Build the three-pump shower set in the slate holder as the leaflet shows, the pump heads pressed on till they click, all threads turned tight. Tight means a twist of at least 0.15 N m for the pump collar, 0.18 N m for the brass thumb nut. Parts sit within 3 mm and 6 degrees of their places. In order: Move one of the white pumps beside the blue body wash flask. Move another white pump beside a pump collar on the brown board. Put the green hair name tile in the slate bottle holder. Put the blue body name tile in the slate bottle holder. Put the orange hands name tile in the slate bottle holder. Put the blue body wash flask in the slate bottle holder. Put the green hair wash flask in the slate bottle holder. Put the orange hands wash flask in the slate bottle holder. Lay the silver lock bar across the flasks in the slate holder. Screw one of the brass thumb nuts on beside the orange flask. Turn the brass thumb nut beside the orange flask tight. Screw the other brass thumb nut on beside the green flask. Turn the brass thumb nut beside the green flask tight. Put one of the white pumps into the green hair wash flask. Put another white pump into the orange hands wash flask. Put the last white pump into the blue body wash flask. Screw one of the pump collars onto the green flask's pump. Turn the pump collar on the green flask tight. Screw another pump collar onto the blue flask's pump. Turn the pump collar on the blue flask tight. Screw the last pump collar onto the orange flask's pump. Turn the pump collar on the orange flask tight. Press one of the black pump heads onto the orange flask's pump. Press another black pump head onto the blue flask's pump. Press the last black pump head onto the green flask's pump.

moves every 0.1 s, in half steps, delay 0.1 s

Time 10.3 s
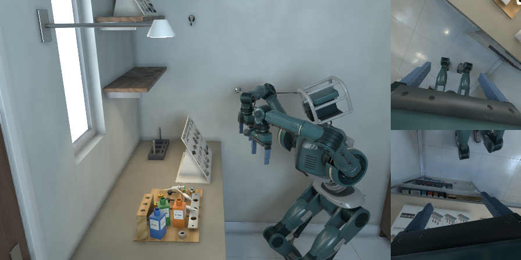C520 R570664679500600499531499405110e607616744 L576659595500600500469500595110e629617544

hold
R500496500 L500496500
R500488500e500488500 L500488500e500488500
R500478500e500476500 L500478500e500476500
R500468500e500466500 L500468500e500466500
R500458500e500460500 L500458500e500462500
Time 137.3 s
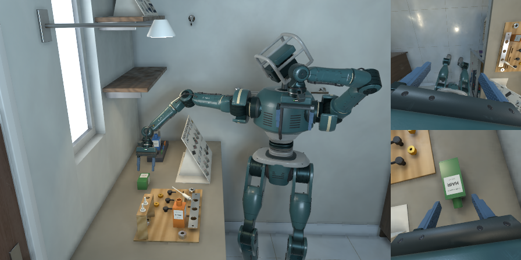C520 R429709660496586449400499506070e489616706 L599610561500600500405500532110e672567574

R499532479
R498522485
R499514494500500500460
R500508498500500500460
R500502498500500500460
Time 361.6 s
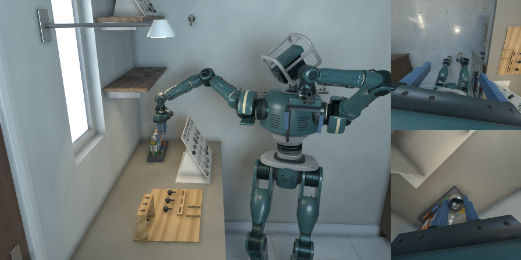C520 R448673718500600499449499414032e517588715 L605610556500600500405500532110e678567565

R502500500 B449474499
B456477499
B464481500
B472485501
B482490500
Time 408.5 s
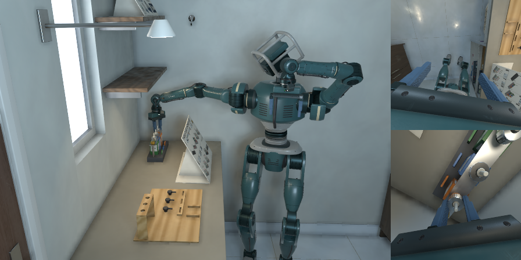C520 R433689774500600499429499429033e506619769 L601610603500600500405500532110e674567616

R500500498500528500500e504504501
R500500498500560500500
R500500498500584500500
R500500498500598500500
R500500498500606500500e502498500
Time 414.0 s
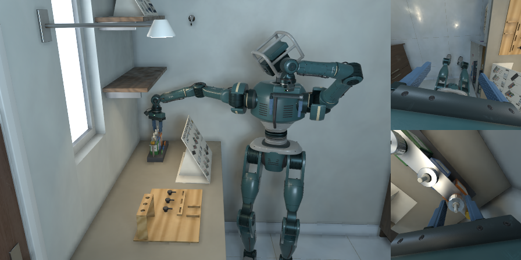C520 R433690774499600499411500545043e506618769 L601610603500600500405500532110e674567616

R500500500500394500500
R500500500500394500500
R500500500500396500500e502508500
R500500500500410500500
R500500500500430500494
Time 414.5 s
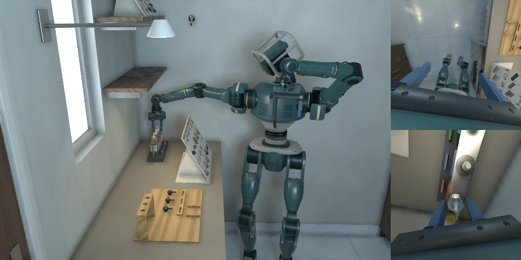C520 R433690774499600498412499452043e507619769 L601610603500600500405500532110e674567616

R500500500502460500500
R500500500500486500494
hold
R498500500500500500494
hold
hold
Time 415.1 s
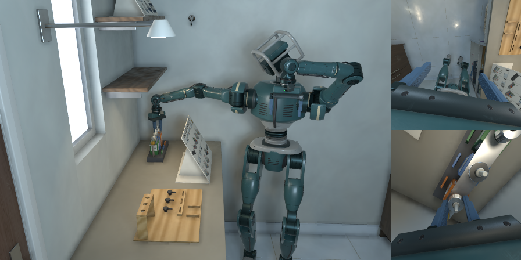C520 R433690774499600498427499432033e507619769 L601610603500600500405500532110e674567616

hold
R500500500500528500500
R500500500500558500500
R500500500500582500500e502500500
R500500500500598500500
R500500500500606500500
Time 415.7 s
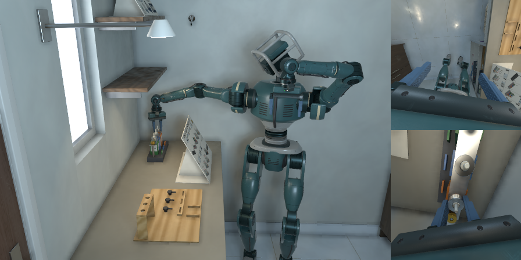C520 R433690774499600498404499472033e507619769 L601610603500600500405500532110e674566616

R500500500500606500500
R500500500500606500500e502498500
R500500500500606500500
R502500500500606500500
R502500500500606500500
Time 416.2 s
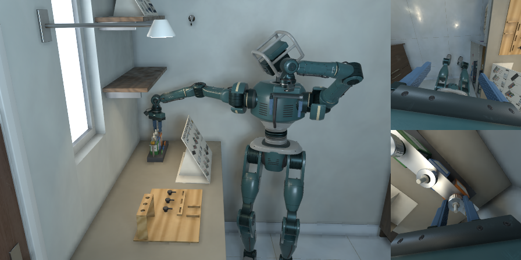C520 R433690774499600499423500564033e506618769 L601610603500600500405500532110e674567616

R502500499500606500500e500498500
R500500498500606500500
R500500498498606500500
R500500498500606500500
R500500498500606500500e500498500
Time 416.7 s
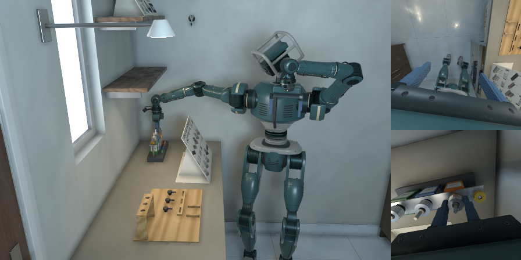C520 R433690774499600499512501599033e506616768 L601610603500600500405500532110e674567616

R500500498500606500500
R500500498500606500500
R500500498500606500500
R499500498500606500500
R499500498500606500500
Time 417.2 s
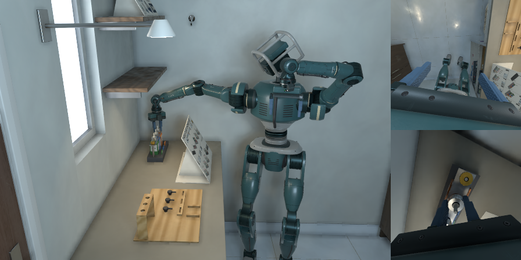C520 R433690774500600499589501545033e505614767 L601610603500600500405500532110e674567616

R499500498500606502500e500496500
R499500498500606502500
R499500498500606502500
R499500498500606502500
R499500498500606500500
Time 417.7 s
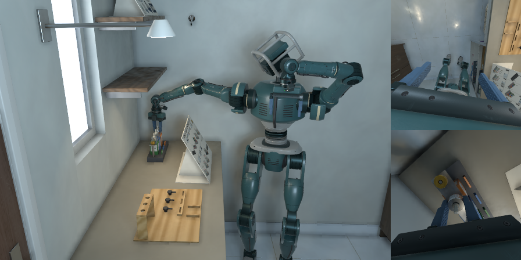C520 R433690774500600499587500450033e504612766 L601610603500600500405500532110e674567616

R499500498500604500500e495494495
R499500498500590502500
R499500498500570502510
R498500500500542500509
hold
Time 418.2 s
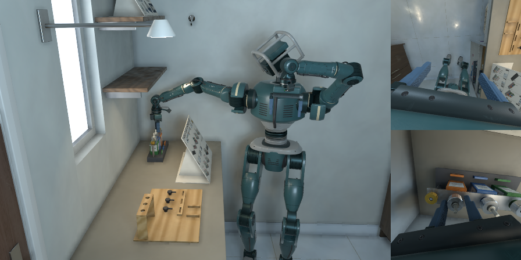C520 R433690773499600499525499403043e503609765 L601610603500600500405500532110e674567616

R500500502
R500500502500494502500
R500500500500472500500
R500500500500444500500
R500500500500418500500e504514507
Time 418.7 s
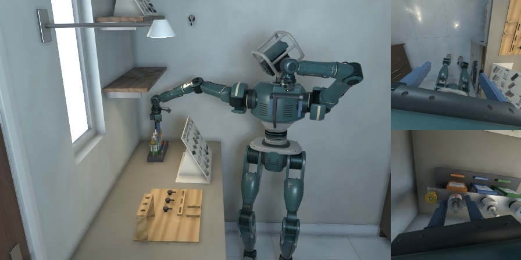C520 R433690774500600499536499407042e503610765 L601610603500600500405500532110e674567616

R500500500500402500500
R500500500500396500500
R500500498500394500500
R500500498500394500500e505508505
R500500500500394500500
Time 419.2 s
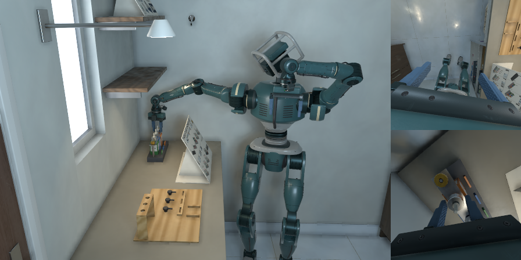C520 R433690774499600499596500472042e504612766 L601610603500600500405500532110e674567616

R500500502500394500500
R501500502500394500500e505510505
R502500500500394500500
R500500500500394500500
R500500500500392500500e505508503
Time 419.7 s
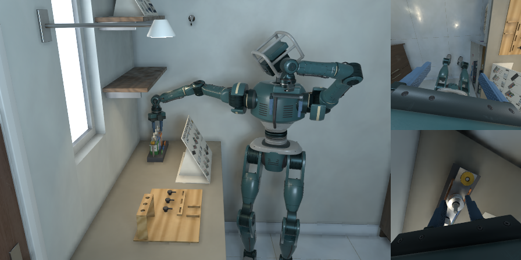C520 R433690774500600499577501564042e505614767 L601610603500600500405500532110e674567616

R500500500500392500500
R500500500500394500500
R500500500500394500500e505510505
R500500500500394500500
R500500500500396500500
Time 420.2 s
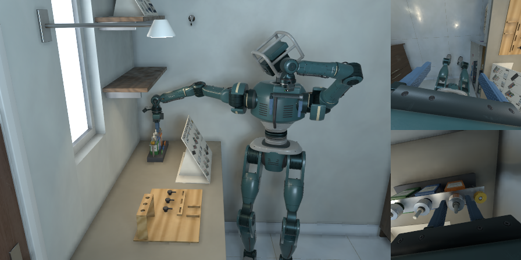C520 R433690774499600499488501599042e506617768 L601610603500600500405500532110e674567616

R500500500500410500500
R500500500500428500494
R500500500500458500500
hold
hold
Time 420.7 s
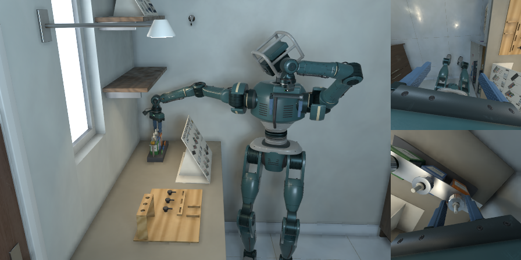C520 R433690774499600499432500573042e506617768 L601610603500600500405500532110e674567616

hold
R500500500500500500494
hold
R500500500500500500494
hold
R500500500500500500494
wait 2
R502500500500524500500e501508502
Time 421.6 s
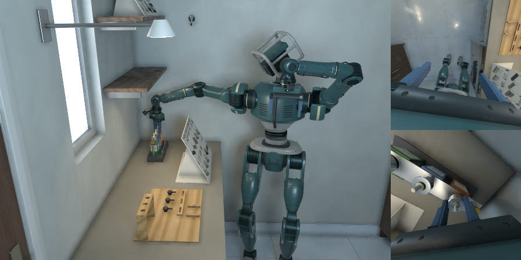C520 R433690774499600499432500573033e506617768 L601610603500600500405500532110e674567616

R502500500500552500500
R500500500500574500500
R500500500500586500500
R500500498500592500500
R500500498500594500500
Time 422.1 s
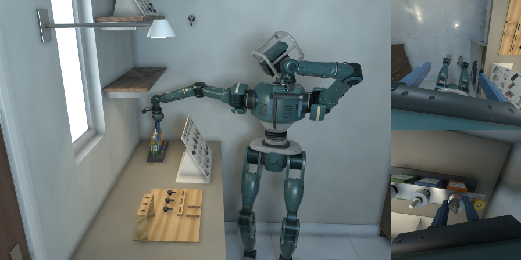C520 R433690774499600499475501597033e506617768 L601610603500600500405500532110e674567616

R500500498500594500500e500498500
R500500498500594500500
R500500498500596500500
R500500498500594500500
R500500498500590500500
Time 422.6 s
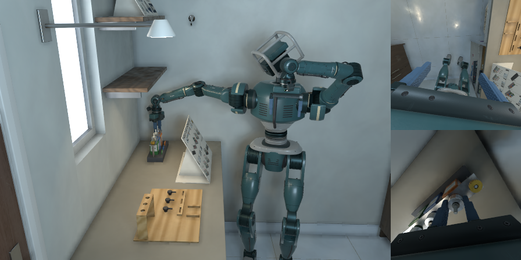C520 R433690774499600499559501581033e505615768 L601610603500600500405500532110e674567616

R499500498500584500500e499498498
R499500498500574500500
R499500498500562500500
R499500498500556500500
R499500498500556500500
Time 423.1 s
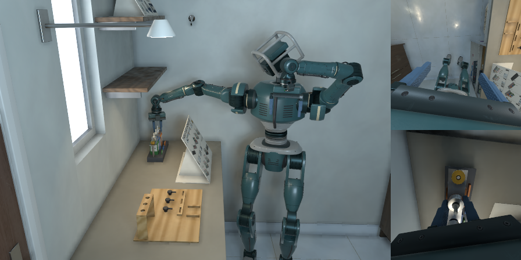C520 R433690774500600499598501522033e505614767 L601610603500600500405500532110e674567616

R499500498500556500500
R499500498500556502500
R498500500500556502500e500502502
R498500500500554500500
R498500500500550500500
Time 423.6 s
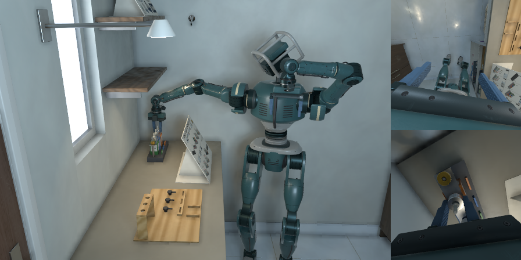C520 R433690774500600499596500471032e504613766 L601610603500600500405500532110e674567616

R500500500500540500500
R500500502500524500500
hold
hold
hold
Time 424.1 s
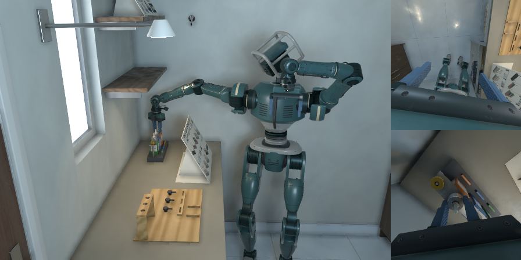C520 R433690774500600499584500446033e504612766 L601610603500600500405500532110e674567616

hold
hold
R500500502
hold
hold
R500500502500502500512
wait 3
R500494498
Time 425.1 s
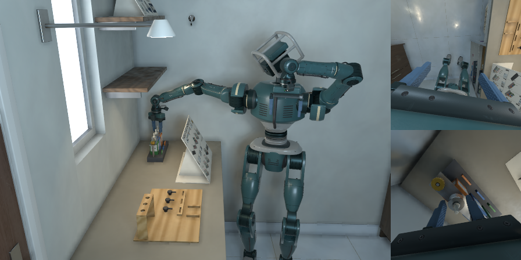C520 R433690774500600499583500445045e504612766 L601610603500600500405500532110e674567616

R500486500
R500470500
R499452498500498500500
R499446487500488500500
R500450467500472500500
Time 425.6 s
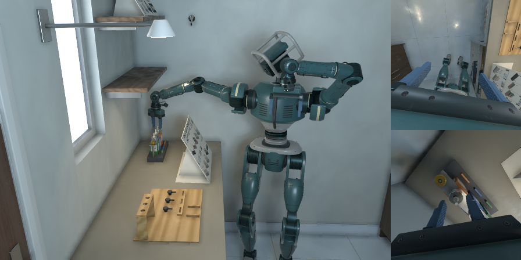C520 R432682773499600499584500446045e505609766 L601610603500600500405500532110e674567616

R508464440500452500500
R518480416500434500500e516482512
R526490401498424500500e516490512
R529494396498422500500e509492506
R532498395500422500500e502494500
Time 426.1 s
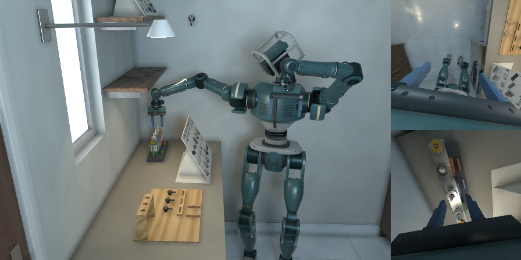C520 R437675753500600499600500498045e508603768 L601610603500600500405500532110e674567616

R532498395500422500500e495496495
R532500395500422500500e490502491
R532504395500424500500
R531520398500426498500
R529544406500430498500
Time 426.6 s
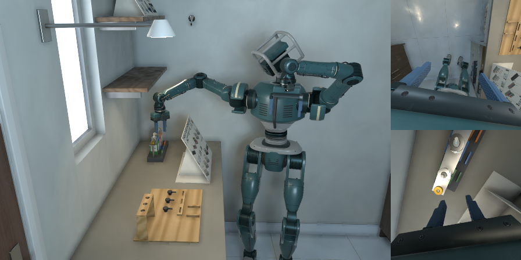C520 R445676725499600499576501565045e507602767 L601610603500600500405500532110e674567616

R528570412498434500500
R526590418498438500500e458530459
R525598422500442500500e456536452
R523596423500444500500
R519580437500454500500
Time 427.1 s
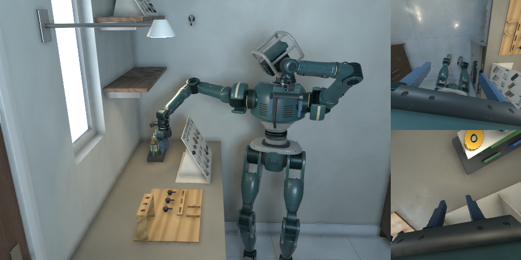C520 R453697702500600500527500596045e496608756 L601610603500600500405500532110e674567616

R514556458500468500500
R508530477498482501500
R502512492498492501500
R500502498
hold
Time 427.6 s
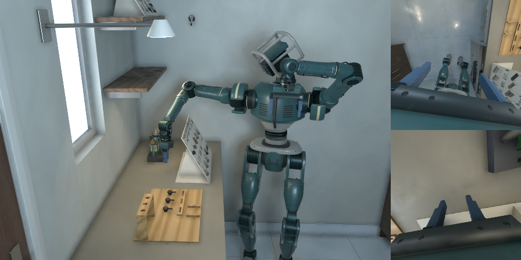C520 R455708694500600499505501600045e490612747 L601610603500600500405500532110e674567616

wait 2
B501501500
B506502500
B516504500
B528508500
B539511500
B548514501
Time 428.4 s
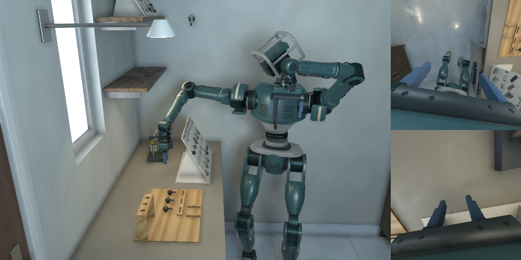C520 R455708688500600498505502600045e490612741 L601609597500600500405501532110e673567610

B554515501
B559517500
B563518500
B564518500
B562517501
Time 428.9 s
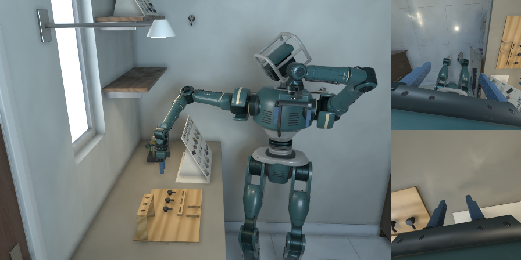C520 R454708657500600499505501600045e489612710 L600610566500600500405500532110e672567579

B558516501
B552515500
B545513500
B536510500
B525507500
